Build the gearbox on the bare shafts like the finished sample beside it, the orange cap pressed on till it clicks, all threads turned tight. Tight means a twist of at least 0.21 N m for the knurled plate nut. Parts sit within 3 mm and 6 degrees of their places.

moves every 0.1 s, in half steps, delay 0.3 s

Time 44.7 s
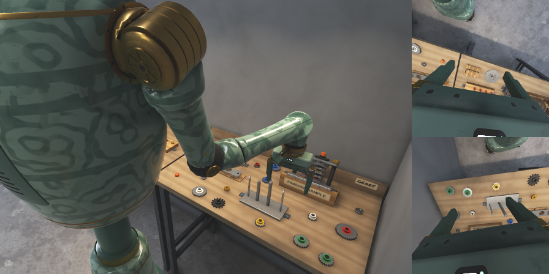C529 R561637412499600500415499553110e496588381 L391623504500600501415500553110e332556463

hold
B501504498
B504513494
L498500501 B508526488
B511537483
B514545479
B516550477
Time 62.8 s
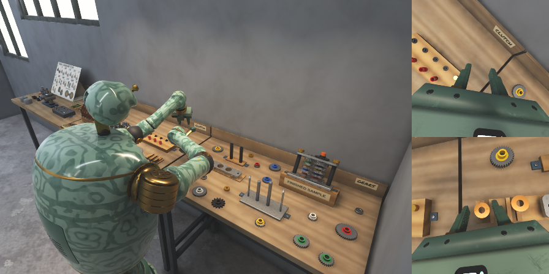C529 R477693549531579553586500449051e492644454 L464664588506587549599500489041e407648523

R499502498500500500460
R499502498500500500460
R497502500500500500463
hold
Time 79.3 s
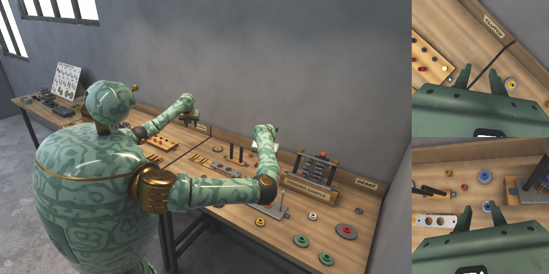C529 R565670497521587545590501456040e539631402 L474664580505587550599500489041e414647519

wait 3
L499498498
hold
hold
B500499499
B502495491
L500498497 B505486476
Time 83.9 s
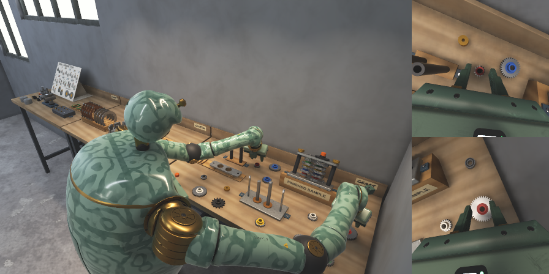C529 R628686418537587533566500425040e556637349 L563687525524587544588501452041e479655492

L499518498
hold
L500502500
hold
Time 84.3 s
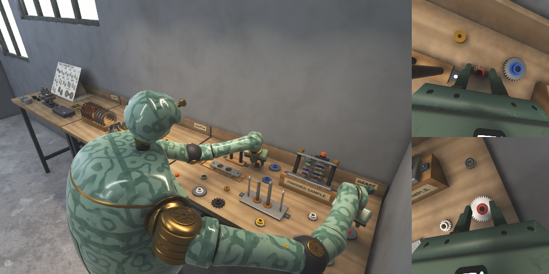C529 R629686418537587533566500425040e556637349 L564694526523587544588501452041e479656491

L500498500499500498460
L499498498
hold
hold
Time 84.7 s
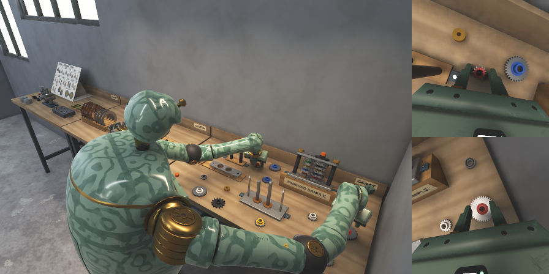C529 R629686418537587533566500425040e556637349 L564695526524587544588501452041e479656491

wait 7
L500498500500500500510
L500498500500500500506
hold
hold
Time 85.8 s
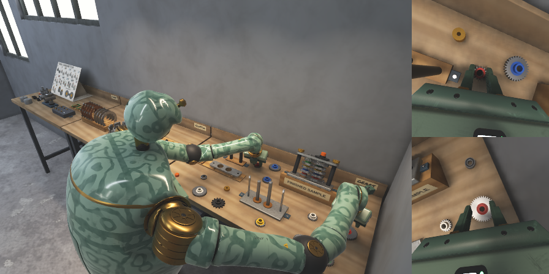C529 R629686418537587533566500425040e556637349 L564695526524587544588500452026e479656491

hold
L497496500
L497496500500500500468
hold
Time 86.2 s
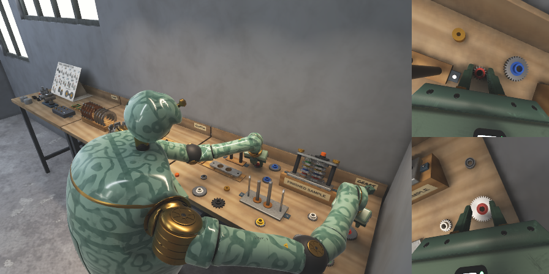C529 R629686418537587533566500425040e556637349 L564695526524587544588500452032e479656491

L500498500
hold
hold
hold
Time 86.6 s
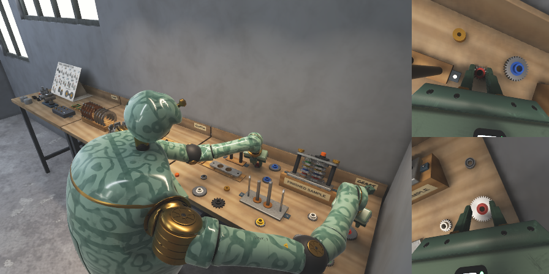C529 R629686418537587533566500425040e556637349 L564695526524587543588500452025e479656491

L499498498500500500510
L499498498500500500506
hold
hold
L498498501
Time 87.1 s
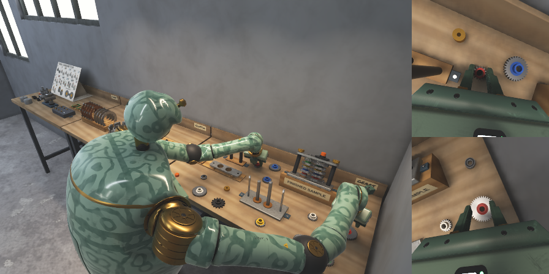C529 R629686418537587533566500425040e556637349 L564695526524587543588500452027e479656491

L498496501
L497494500500500500469
hold
hold
L500498500
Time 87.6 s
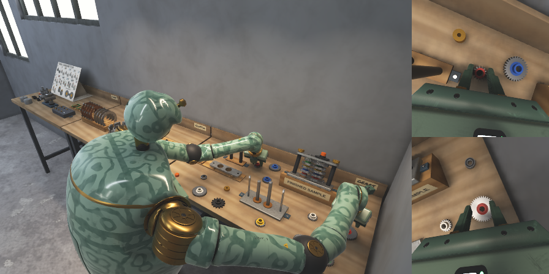C529 R629686418537587533566500425040e556637349 L564694526524587543588500452031e479656491

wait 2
L498482491
L497466477502502499500
L491454451500504500500
L488452435500506500500
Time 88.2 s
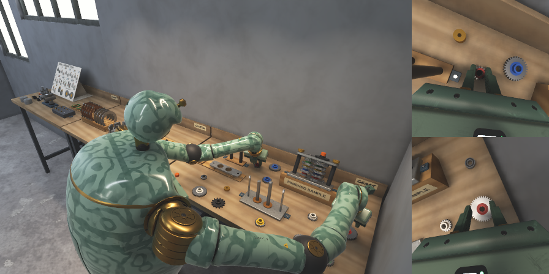C529 R629686418537587533566500425040e556637349 L564694526524587543588500452022e479656491

L491466454
L495486481
hold
hold
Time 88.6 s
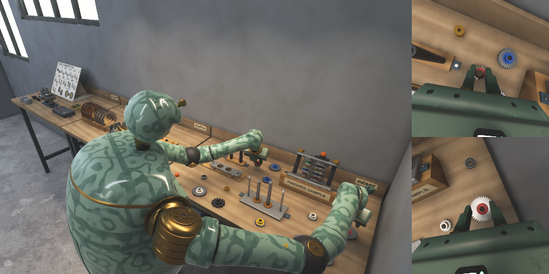C529 R629686418537587533566500425040e556637349 L562686517526587543586499450022e478659489

hold
Le498486520
L500498500e493474539
Le492468548
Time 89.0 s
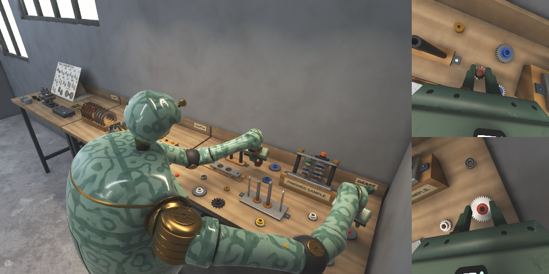C529 R629686418537587533566500425040e556637349 L561684515526587543586500449022e478660487

Le494464546
Le494458543
Le496454539
R497498500 Le498452535
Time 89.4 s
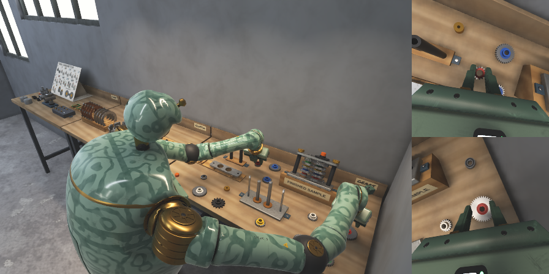C529 R628686418537587533566500425040e556637349 L562684515526586544586500449022e477656494

Le500450531
Le501448527
L497500500e502454522
Le502474512
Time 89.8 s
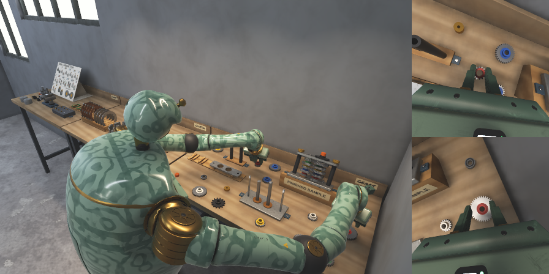C529 R628686418537587533566500425040e556637349 L562684515526586543586500449022e476647502

L498498501
hold
hold
hold
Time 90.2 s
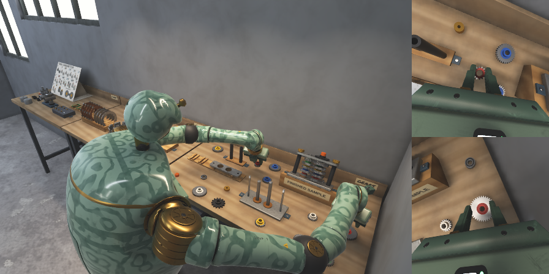C529 R628686418537587533566500425040e556637349 L562684515526586543586500449022e477638507

L496488483
L494478464500502500500
L490466444500504500500
L486456426500506500500
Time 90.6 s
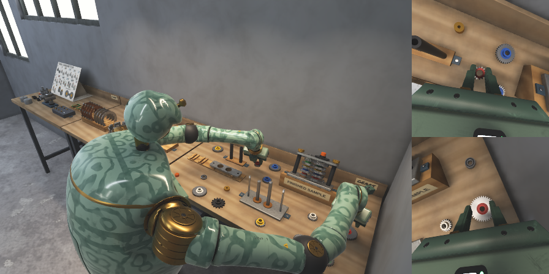C529 R628686418537587533566500425040e556637349 L561684515526587543586500449022e476638507

L483448413500506500500
L482446409500506503500
L484444407500506503500
L483446406498508501500
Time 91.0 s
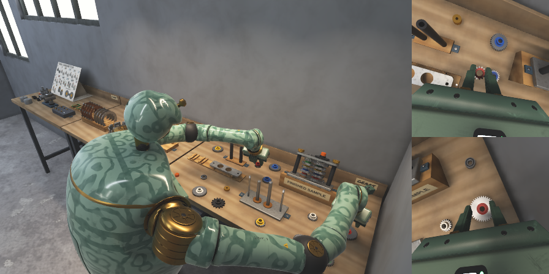C529 R628686418537587533566500425040e556637349 L560678504527586542585499447022e477636507

L482446404500508500500
L483448406500506500500
L484454410500506500500
L485462415498506501500
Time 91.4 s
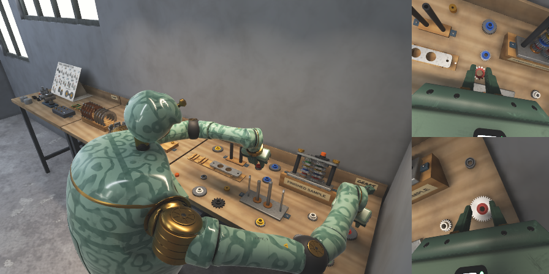C529 R628686418537587533566500425040e556637349 L555665482529587541581500442022e481630503

L487480436
L491498461500502500500
L496506483500502500500
L498502494
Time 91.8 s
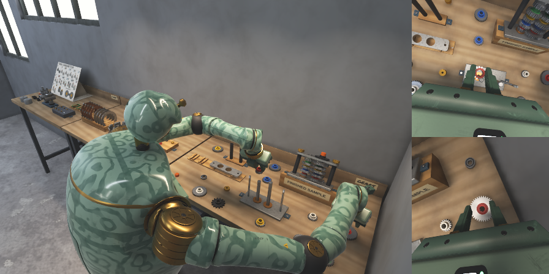C529 R628686418537587533566500425040e556637349 L552657464531587539579500438022e487621497

hold
hold
R500512500 L503502497
R501528502 L506508495
R500538503 L505516496
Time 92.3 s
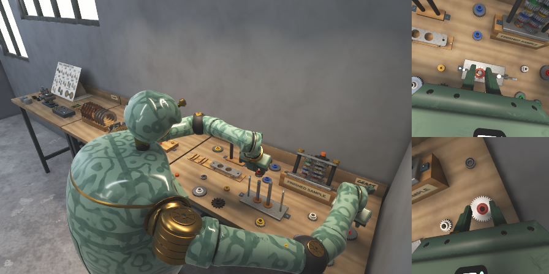C529 R628686418537587533566500425040e556637349 L551658460531587539578500438022e489620495

R498540501 L500524497
R498530501 L497528500
R499520498500500500460 L497530500
R499508498 L497538500
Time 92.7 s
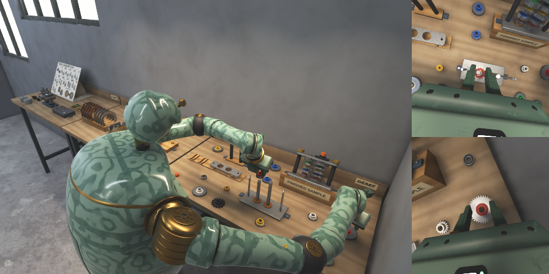C529 R629691418537587533566500425040e555639350 L552659460531587539578500438022e489621494

L499548498
L500564500
L499574498
L499578498
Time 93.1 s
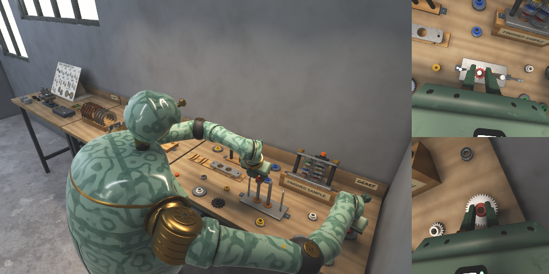C529 R629696418537587533566500425022e555641351 L552665460531587539578500438022e489626494

L499570498
L497552500
L497534500500502500510
L499516498
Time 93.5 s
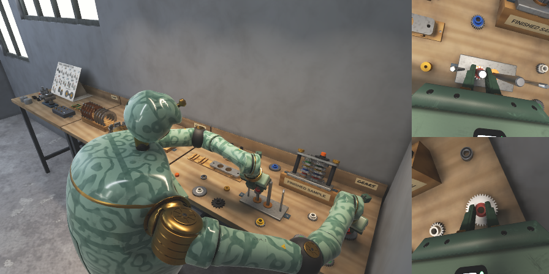C529 R629696418537587533566500425022e555641351 L552680460531587539578500438022e487636492

hold
hold
hold
hold
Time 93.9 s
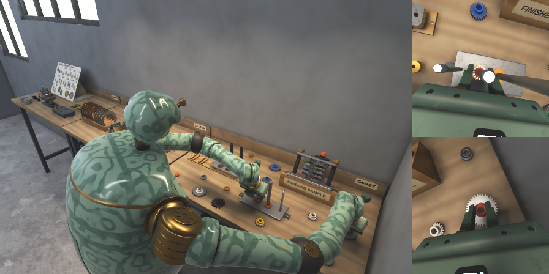C529 R629696418537587533566500425022e555641351 L552690460531586539578500437032e486642492

hold
L500480500
R497500500 L500458500
R494484502 L500430500
R482464507500498500500 L498408501
R460440520502496499500 L500394503
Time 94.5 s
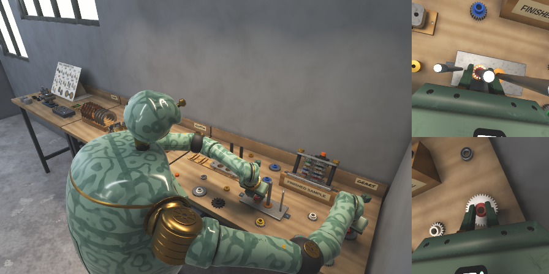C529 R629696418537587533566500425022e555641351 L552690460531587539578500437032e486641492

R436430529500496500500 L503400510e505440509
R422428537500494500500 L521442542503510497500e491488518
R416432542500492500500 L542490577505518496510
R411436546500492500500 L551518598506522495500
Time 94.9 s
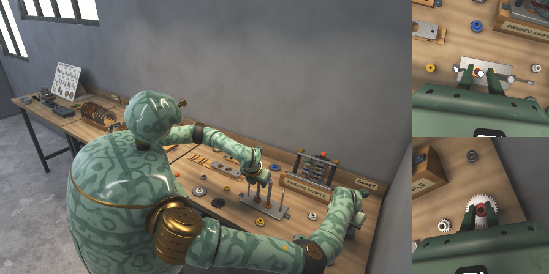C529 R626691419537587533567500425022e555640348 L552674460532587539578500437032e488629494

R408438546500494500500e507470502 L551526598505524493500
R407438544501494502500 L551528595507524492500
R404438544501492502500 L551530595507524492500
R406440546500492500500 L553532596507524492500
